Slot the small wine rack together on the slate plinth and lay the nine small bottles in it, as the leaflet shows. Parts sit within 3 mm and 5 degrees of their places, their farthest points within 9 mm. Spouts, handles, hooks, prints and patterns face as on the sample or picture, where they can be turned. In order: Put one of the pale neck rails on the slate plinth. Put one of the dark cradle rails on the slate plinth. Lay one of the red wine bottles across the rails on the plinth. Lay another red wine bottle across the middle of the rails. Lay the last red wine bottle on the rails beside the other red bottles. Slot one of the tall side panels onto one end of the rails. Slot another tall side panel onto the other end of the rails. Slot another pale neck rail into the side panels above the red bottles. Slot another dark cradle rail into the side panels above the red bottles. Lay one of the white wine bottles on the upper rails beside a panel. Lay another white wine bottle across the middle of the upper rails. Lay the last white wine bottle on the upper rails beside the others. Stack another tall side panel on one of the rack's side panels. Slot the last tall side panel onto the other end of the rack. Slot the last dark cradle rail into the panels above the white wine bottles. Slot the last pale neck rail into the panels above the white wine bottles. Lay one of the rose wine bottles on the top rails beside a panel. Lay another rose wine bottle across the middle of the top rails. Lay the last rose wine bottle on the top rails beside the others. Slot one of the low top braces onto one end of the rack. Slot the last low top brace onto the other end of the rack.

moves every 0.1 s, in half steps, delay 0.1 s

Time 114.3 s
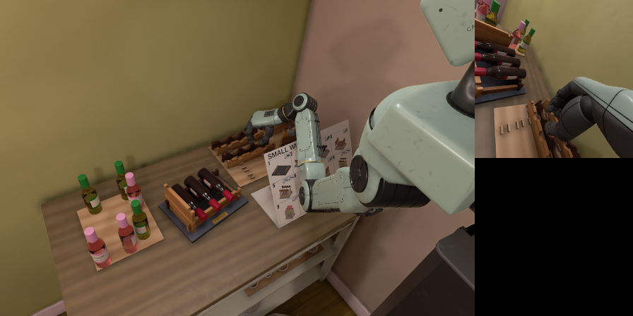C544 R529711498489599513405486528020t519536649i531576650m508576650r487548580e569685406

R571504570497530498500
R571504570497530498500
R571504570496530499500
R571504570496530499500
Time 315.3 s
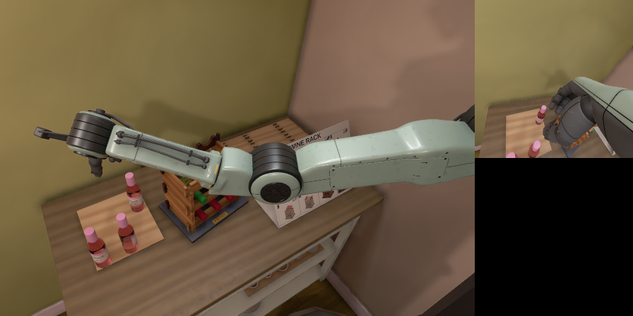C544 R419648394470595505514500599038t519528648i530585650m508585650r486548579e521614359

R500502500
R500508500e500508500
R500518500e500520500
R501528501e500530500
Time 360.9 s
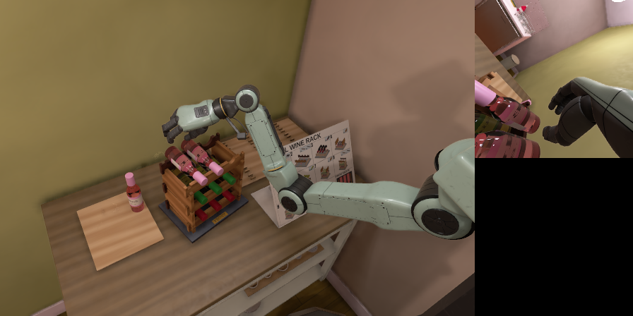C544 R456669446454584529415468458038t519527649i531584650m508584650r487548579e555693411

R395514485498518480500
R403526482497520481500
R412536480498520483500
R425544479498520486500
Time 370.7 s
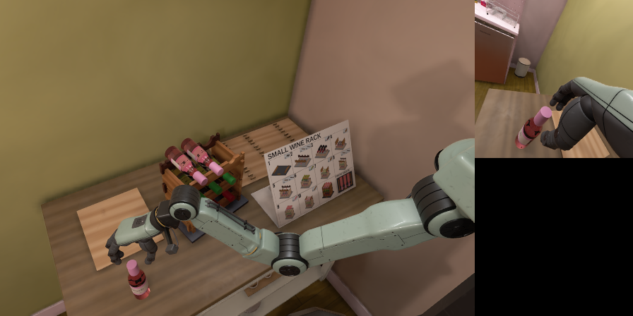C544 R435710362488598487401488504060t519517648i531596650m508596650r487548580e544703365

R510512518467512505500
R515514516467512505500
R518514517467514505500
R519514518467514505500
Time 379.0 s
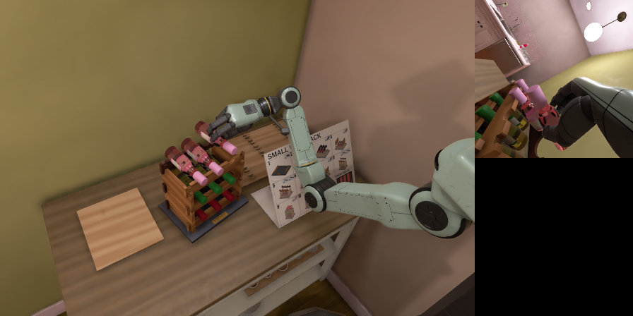C544 R491674455434575505436448443038t520527648i530586650m508584649r487552567e579703420

R501526501t501533490m500488496
R501514499
hold
hold
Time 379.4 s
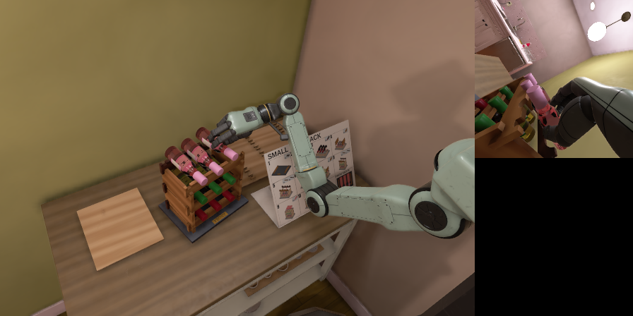C544 R491681456435575506436449442038t520528648i530586650m508584650r487552567e581706418

hold
Rt501532490i499483495
R503502500503500503500
R503508500505498506500
R501512499507498507500
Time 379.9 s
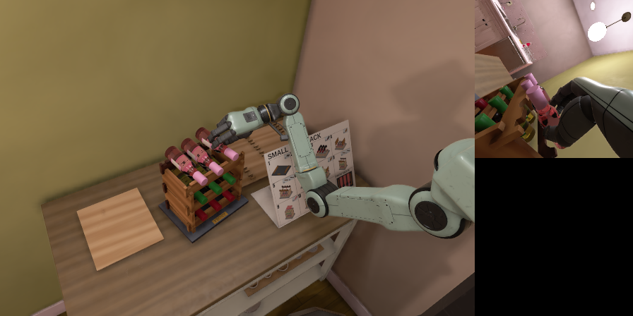C544 R491681456434575507437449442038t519527648i531585650m508584650r487552567e581706418

R501514499505498506500
R500512500504500504500
R500510500
R501510499
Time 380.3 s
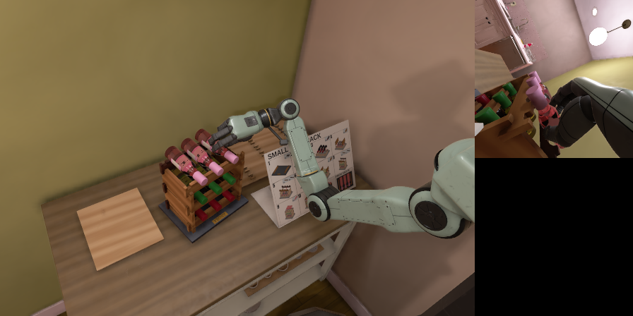C544 R491684456431572509439449439038t519527648i531585650m508584650r487552567e583709415

R501508499
R501504499
R501502499
hold
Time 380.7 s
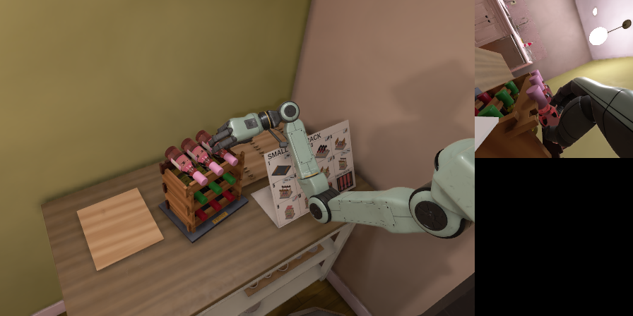C544 R491686456431572509439449439038t519528648i531586650m508584650r487552567e583710414

hold
R500502500
R500504500t501525493i499487497m500490496
Rt500508498i500495499m500496499
R499502499t500499500i499500500m500500501
Ri500501500m500501500
Rt500499500
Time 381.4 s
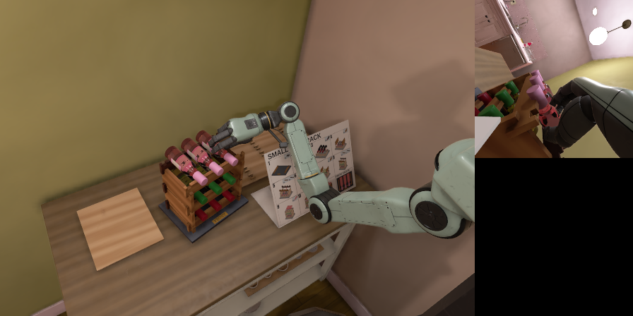C544 R491686456431571509439449439042t519525648i531587650m508586650r487552567e583710414

Ri500501500m500501499
Rt500498500i500503500m500503500
Rt500493500i500507500m500507500r500498503
R500500500t501492500r500497507
Rt500496500i500503500m500504500r500497509
Ri500499500r500498507
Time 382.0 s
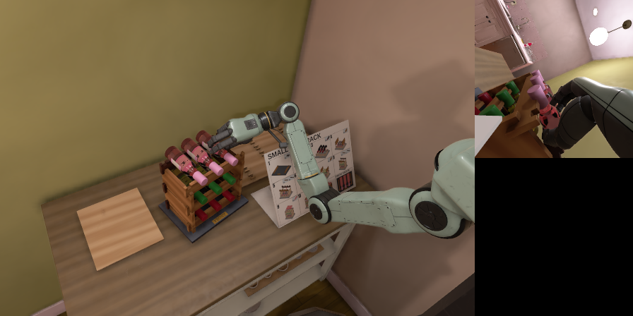C544 R491687456431571509439449439054t519520648i531594650m508592650r487550570e583710414

R503498500t500501500i500498500r500500505
R508490500r500500503
R517482498r500500502
R523476496
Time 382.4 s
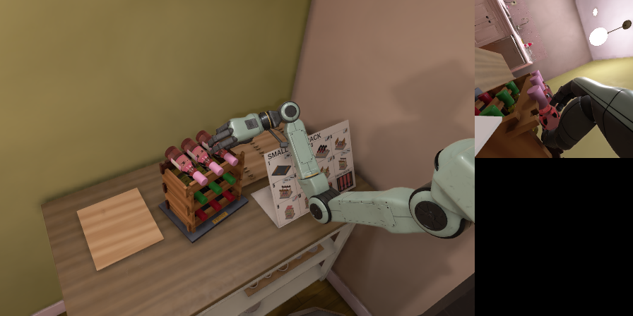C544 R492686456431571509439449439055t519519648i531593650m508593650r487548578e584710415

R526474496r500500501
R521478497
R516484499
hold
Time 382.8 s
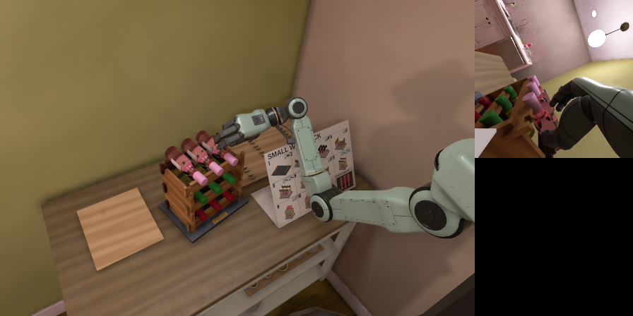C544 R497680455431571509439449439055t519519648i531593650m508593650r487548579e585709416

R501498499
hold
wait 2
R500494500e499492501
R500484500e499482501
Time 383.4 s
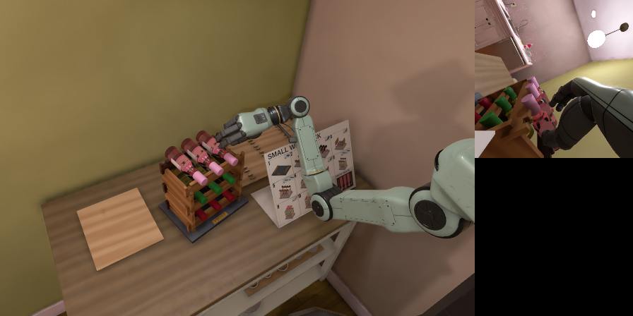C544 R498680455431571509439449439055t519519648i531593650m508593650r487548580e585709416

R500474500e499472501
R500464500e499464501
R500456500e498456504
R500452500e497454505
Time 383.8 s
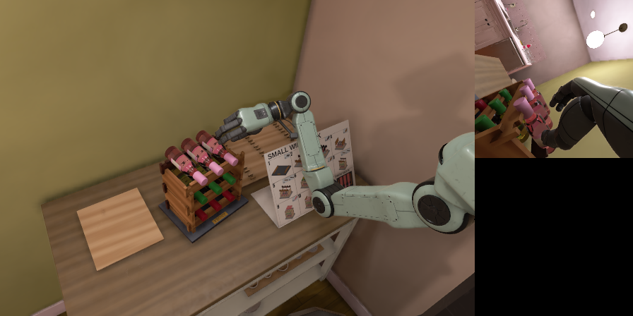C544 R498674455431571509439449439055t519519648i531593650m508593650r487548580e585704417

R501456499e498458504
R501462499e499460501
R500462500e500460500
R500460500e499458501
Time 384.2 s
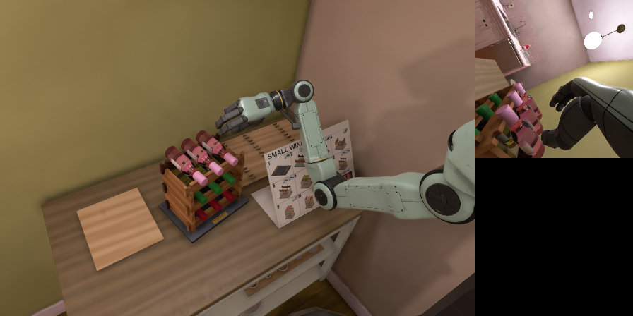C544 R498664455431572509439449439055t519519648i531593650m508593650r487548580e585694417

R500458500e499458501
R500462500e500458500
R500458500e499456501
R500460500e499458501
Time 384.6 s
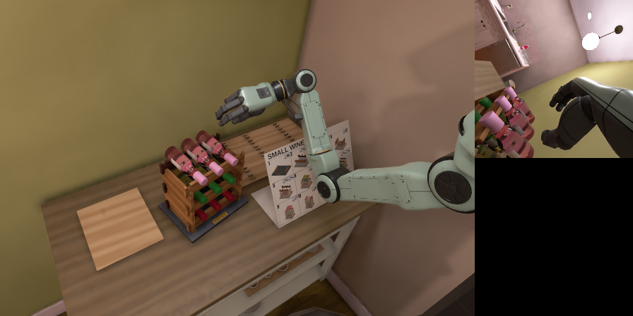C544 R498655455431572509439449439055t519519648i531593650m508593650r487548580e585685417

R500460500e499460501
R500462500e499460501
R500460500e499460501
R501462499e500460500
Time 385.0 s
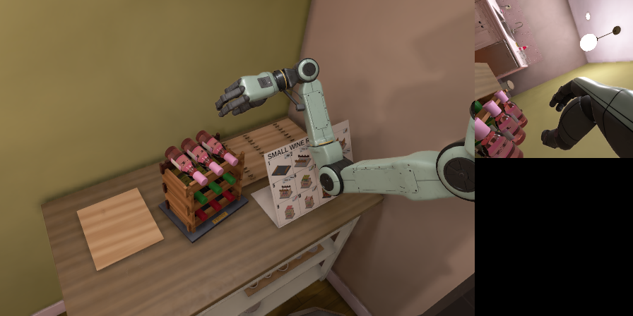C544 R498645455431572509439449439055t519519648i531593650m508593650r487548580e585676417

R501462499e500460500
R500460500e499460501
R500462500e499460501
R500464500e500460500
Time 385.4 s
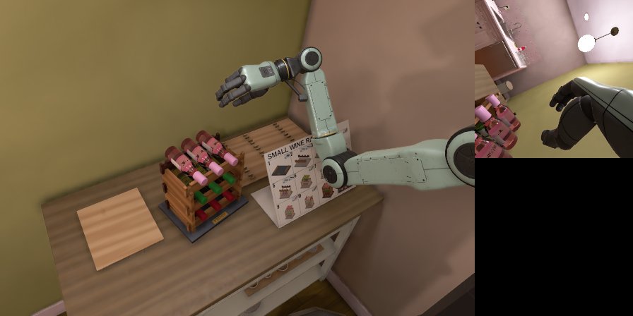C544 R498637455431571509439449439055t519519648i531593650m508593650r487548580e585667417

R500470500e500462497
R500478500e502470496
R500488500e501484499
hold
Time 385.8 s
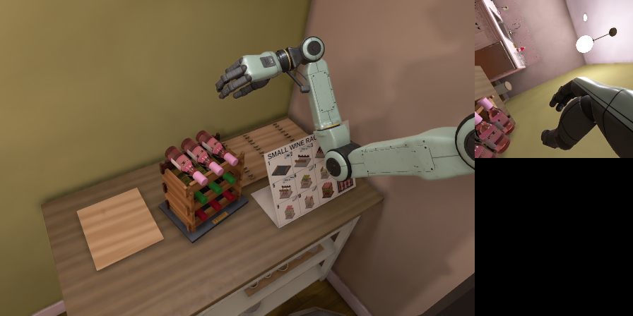C544 R498630455431572509439449439055t519519648i531593650m508593650r487548580e585659417

hold
R508508509499504496500t500502500i500498500m500498500
R518522517496510493500t500505500i500494500m500494500
R528536528493516490500t500508500i500491500m500491500
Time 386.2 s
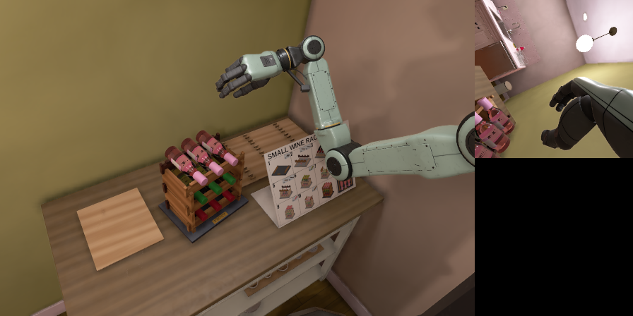C544 R499630456432573510438450440054t519519648i531592650m508593650r487548580e586659417

R538546539492522488500t500510500i500490500m500489500
R543556545491528484500t500510500i500489500m500489500
R546560548490530482500t500509500i500495500m500495500
R547562549491528484500t500499500
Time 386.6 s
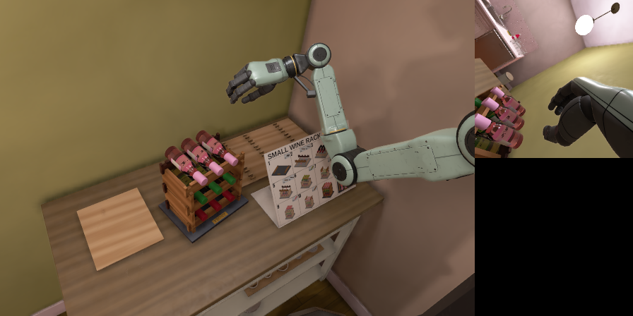C544 R507641464441579515424453454032t519530648i531581650m508581650r487548580e591663414

R547562549491528484500t501505499i499496499m500496499r500500499
R547562549491530481500t500499500i500498500m500498500r500500501
R547562549491530481500t500503500m500498500r500500501
R546562548491530484500t500499500r500500501
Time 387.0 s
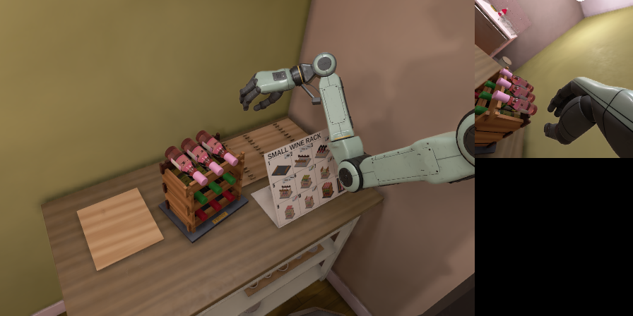C544 R518656475456588520411461476023t520534648i530576649m508576649r487548579e596666411

R546562548491530484500t501509498i499495499m500495498r500500498
R547560549492530483500t500500501i500499500m500499500r500500499
R548562548492530483500t500499501
R547562546492530483500t500504500i500498500m500499500r500500499
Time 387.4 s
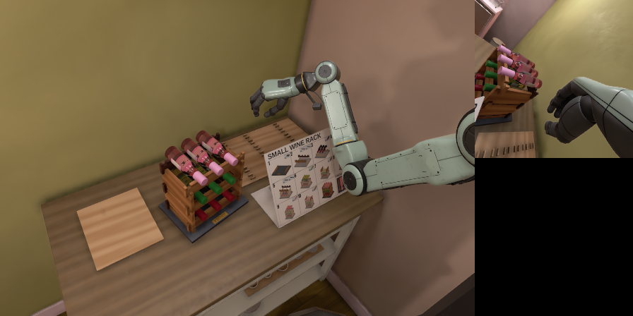C544 R529670486473594522404472500016t520538647i530574649m508574649r487548579e599668410

R547562549492530483500t499500500i500502500m500502500r500500501
R547564549492530483500
R547564549492530483500
R548562548494530484500i500501500
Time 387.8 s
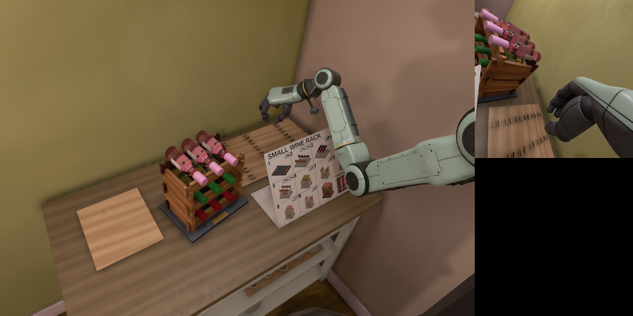C544 R541685497490598519404485524019t519537648i531575650m508576649r487548580e601669410

R548562548494530484500
R548564548494530484500
R548564548495530483500
R548564548495530483500
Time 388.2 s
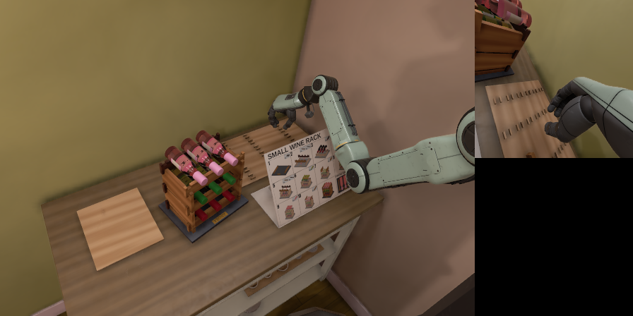C544 R553699508506599513411499546021t519536648i531576650m508577649r487548580e602667412

R547564546495530483500
R546564545495532483500
R546564545495532483500
R543564542497530484500
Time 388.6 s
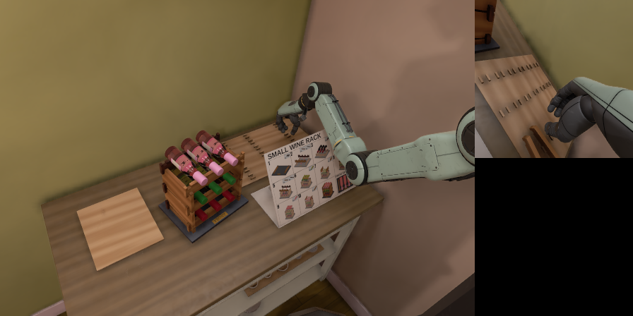C544 R564714518521598504426513566021t519536648i531576650m508577649r487548580e601664417

R539562537498528486500
R531556529498524486500
R522546521499520490500
R509534510500512494500
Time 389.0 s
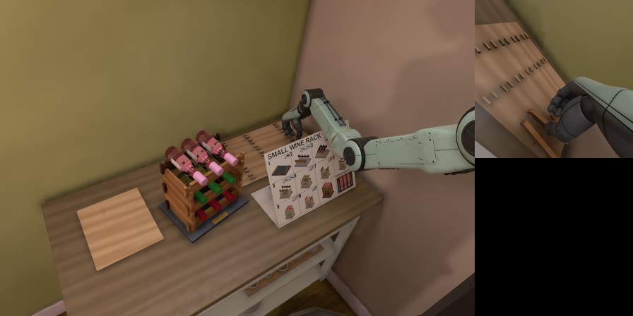C544 R574728525532594494444524579021t519536648i531576650m508577649r487548580e599657425

R501526504
R499514501
hold
hold
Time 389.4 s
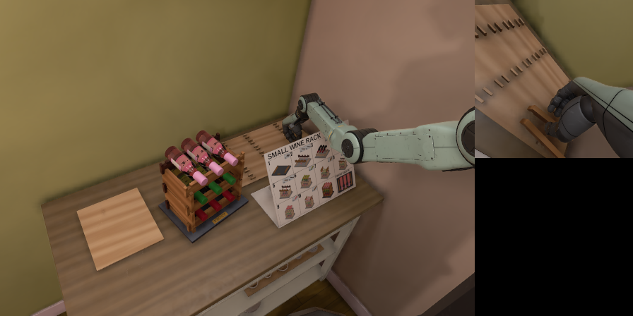C544 R576734527534594492449526582021t519536648i531576650m508577649r487548580e598654428

R497514500
R497528503501498501500t500501500i500499500m500499500
R497534503t501503500r500500499
R499532501r500500497
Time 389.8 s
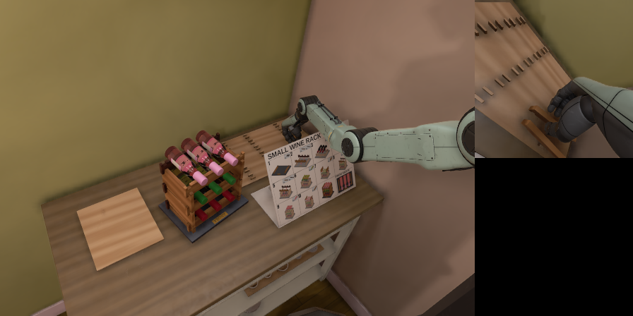C544 R575738527534594493448525582021t519536648i531576650m508576649r487548580e598653429

R500526500t501500500i500501500m500501500r500500499
R500518500t500499500i500499500m500500501r500500501
R500510500
Ri500499500m500499500
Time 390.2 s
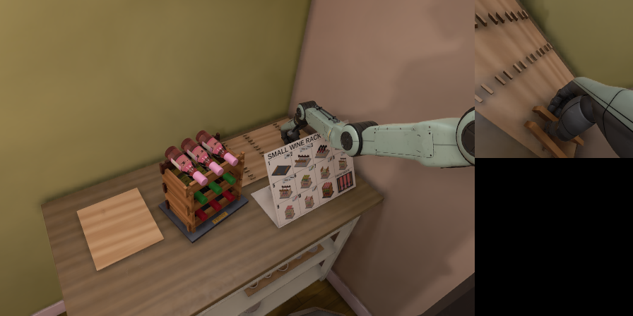C544 R575743527534594493448525582019t520538648i531576650m508576650r487548579e597649432

hold
Rt500501500i500499500m500497499
Rt500504500i500496500m500495500
hold
Rt499504500i500496500m500496500
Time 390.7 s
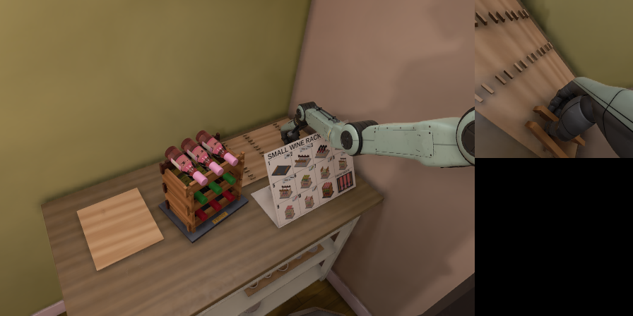C544 R575744527534594493448524582016t520538648i531574650m508573650r487548580e597649432

Rt499504500i500496500m500495500
Rt500499500i500495500m500500499
Rt500502499i500499500m500499499r500500499
Rt501504499m500499499r500500497
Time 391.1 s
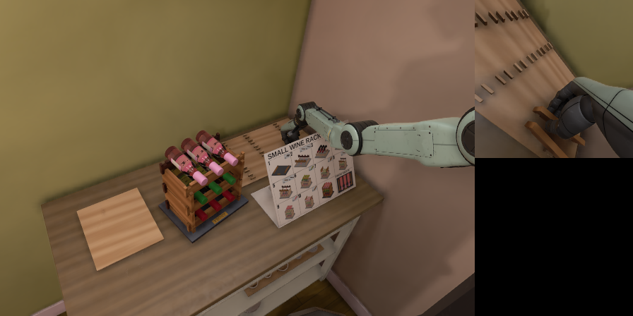C544 R575744527534594494448524582010t519540649i531569650m508570650r487548580e597649432

Rt501507498m500497499r500500496
R500494500t501505499m500497500
R500490500i500498499r500501497
R500488500
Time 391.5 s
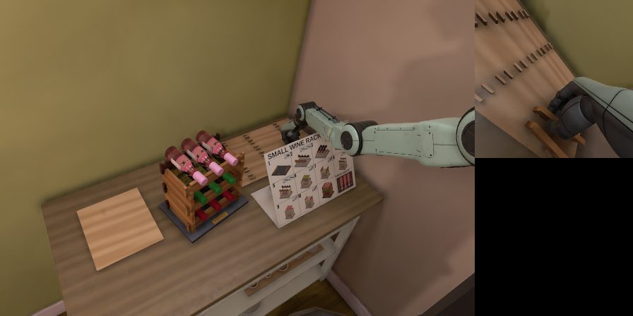C544 R575743527534594494448524582010t520541648i531570650m508570650r487548576e597650432

R501486499r500501498
R500486500
R500488500
hold
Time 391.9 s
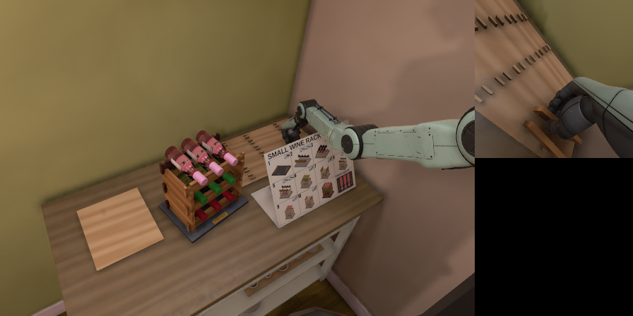C544 R575741527534594494448524582010t520541649i531570650m509570651r487550574e598651430

hold
hold
hold
R500488500t501510498i499496499m499494497
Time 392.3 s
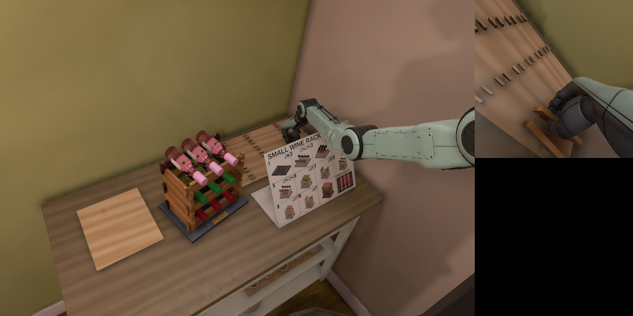C544 R575740527534594494448524582010t520541649i531570650m509570651r487550574e598652430

R500474500t502518494i498492497m499490495r500500499
R500464500t503524491i498488496m499487493r500501497
R501460499
R500464500t503523491i498487495m499487493r500501497
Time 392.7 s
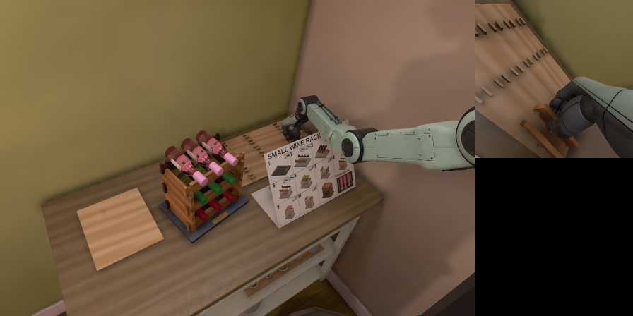C544 R575735527534594494448524582006t520544648i531570650m508569650r487550572e598654428

R500476500r500501497
R500488500
R500496500
hold
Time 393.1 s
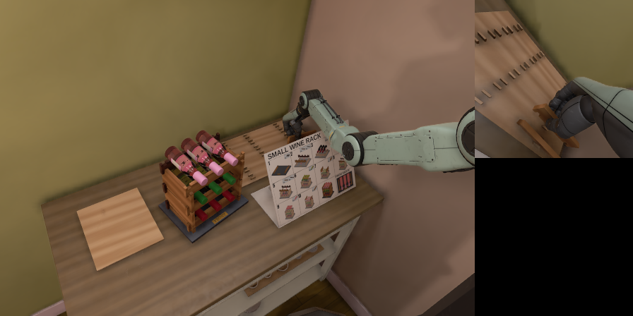C544 R575729527534594494448524582006t520544648i531569650m509569650r487551569e598655427

hold
R497486497500496500500
R492474491500492500500
R483464481501482501500
R472458469503474503500
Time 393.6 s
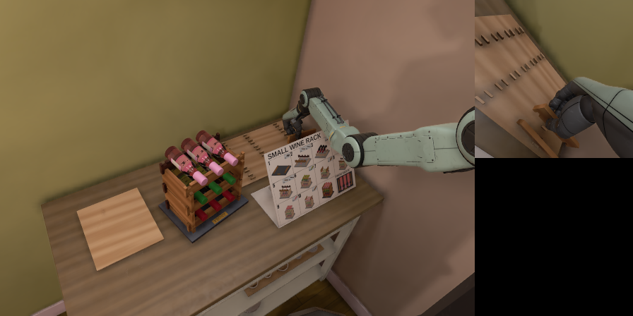C544 R574727526534594495445524580006t520544648i531569650m509569650r487551568e599656425

R464456460503468503500
R456454454500466503500
R452454449500464503500
R450456448501464504500
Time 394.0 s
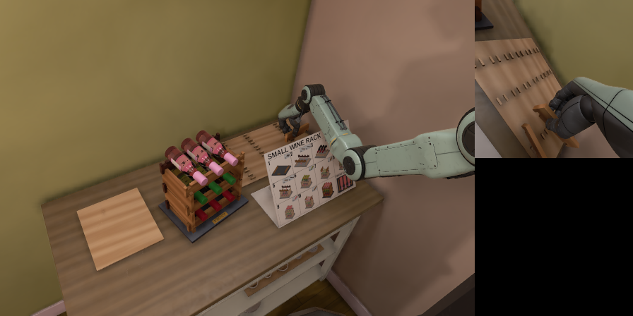C544 R567717518532595504428521566006t520544648i531569650m509569650r487551568e599663418

R449458446501466504500
R449456446500466503500
R448456445500464503500
R446458443500464506500
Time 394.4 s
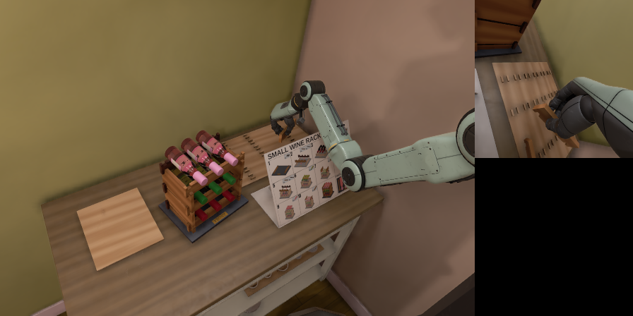C544 R555707507527595514412518544006t520544648i531569650m509569650r487551568e598667412

R448460445500464506500
R448458445501466504500
R448458445501466504500
R448458445501464504500
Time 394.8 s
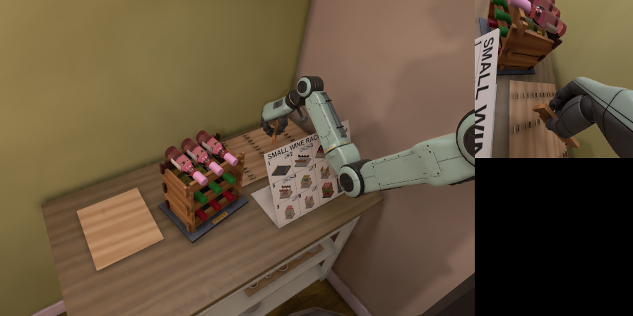C544 R543697495518596522403514519006t520544648i531569650m509569650r487551568e595668408

R449458444500464503500
R448458445500464503500
R448458445500464506500
R448458445500466506500
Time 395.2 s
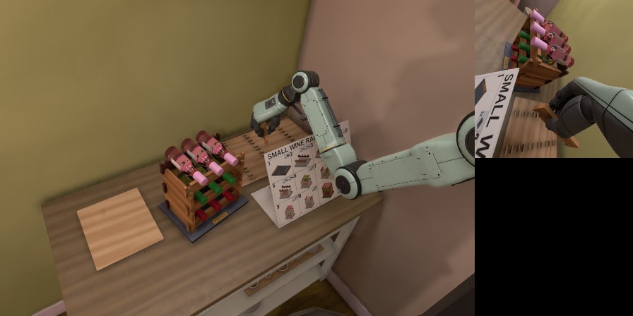C544 R532688482509596527401512492006t520544648i531569650m509569650r487551568e592668407

R449460446501466504500
R450460448501464504500
R452462446501464504500
R455466449501466504500
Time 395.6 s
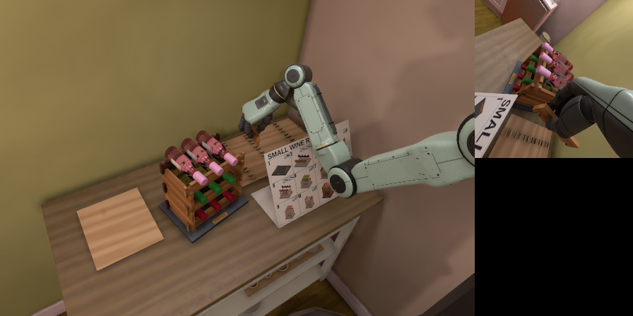C544 R520679470498595530407509465006t520544648i531569650m509569650r487551568e587666407

R454472452501466504500
R460478455501464504500
R468488464501468504500
R476498473501474504500
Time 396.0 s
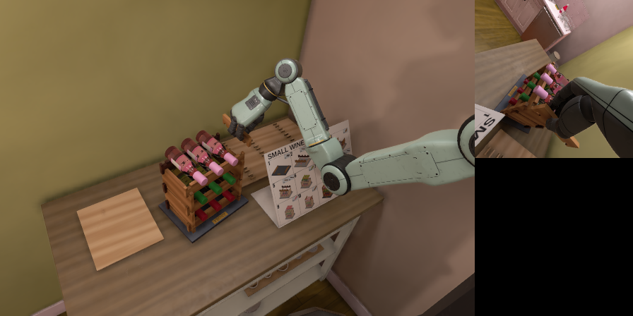C544 R510673459487595530419507441006t520544648i531569650m509569650r487551568e581663408

R487512485500484503500
R495524494499492501500
R497528497499496501500
R499526499
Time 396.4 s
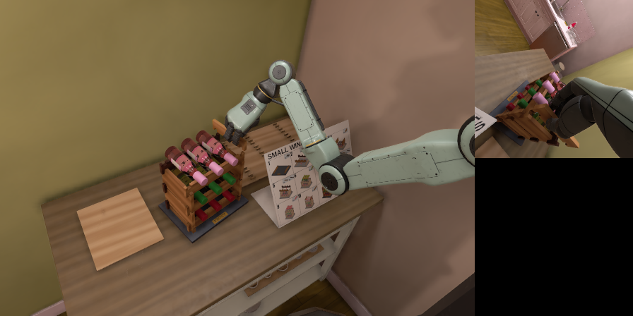C544 R506675455481594528428506431006t520544648i531569650m509569650r487551568e580663407

R500516500
hold
hold
hold
R501502499503500503500
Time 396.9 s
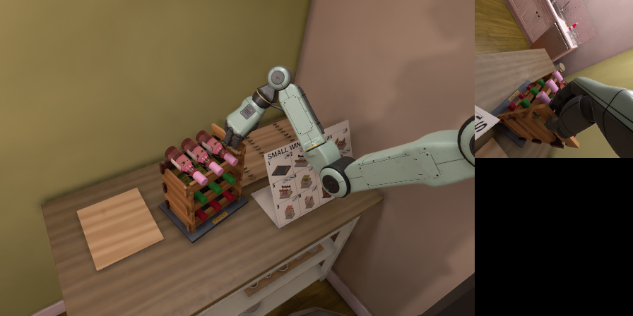C544 R506679455481594527428505430006t520544648i531569650m509569650r487551568e581664406

R503506500504500507500
R503510500
R500510500
R500510500
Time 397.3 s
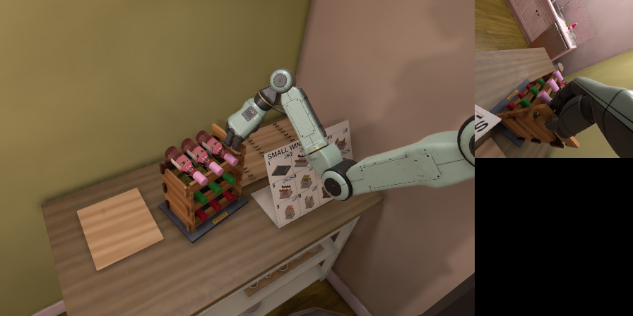C544 R506680455478593529428504430006t520544648i531569650m509569650r487551568e582666404

R500510500t503522492i497487495m498486493r500500499
R500510500
R500512500
R500512500
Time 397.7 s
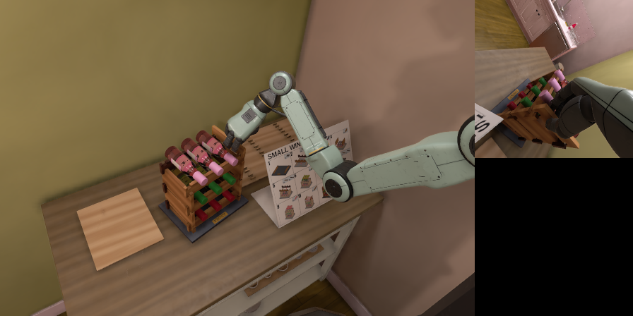C544 R506682455478593529428504430006t520544648i531569650m507569649r487551567e583667404

R500510500
R499510501
R499512501
R500506500
